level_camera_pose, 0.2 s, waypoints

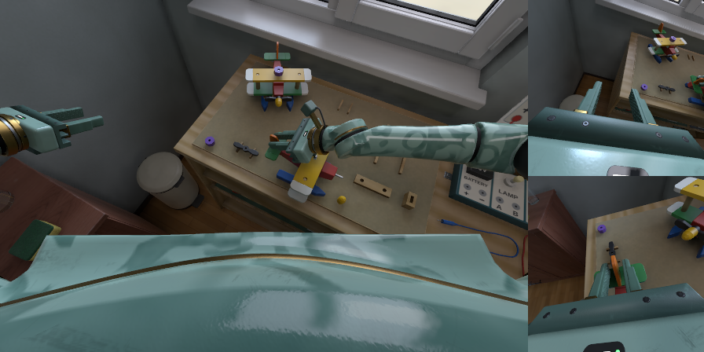R 35 503 336, -73 57 37, 45 0 89, 24. L -397 378 315, 34 57 75, 91 -1 -41, 50. Base. Camera 1419, 0 91 41, 100 0 0
R509626334427557537545500589024 L401594329534557575591499459050 B500500500

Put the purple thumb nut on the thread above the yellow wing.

R510625333427557537545500589024
